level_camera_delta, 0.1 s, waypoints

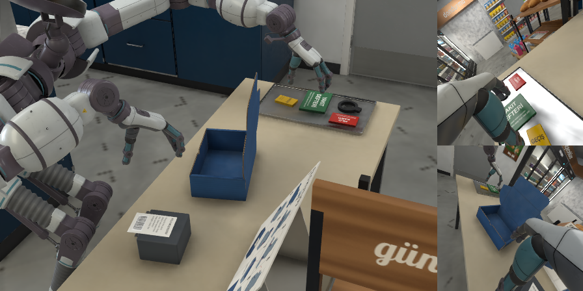R -225 901 1270, 0 100 0, 95 0 31, 119, tips 21 -14 152, 30 130 153, 6 130 155. L 274 994 1803, 2 100 2, -85 1 53, 106, tips 21 5 153, 30 -121 155, 6 -121 154. Base. Camera 1084, -3 57 82, 100 4 0

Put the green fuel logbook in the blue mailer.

R501500500500499500500t501500500i500499500m500500500 L541514514500479498501t500500500m500500500 B499499500
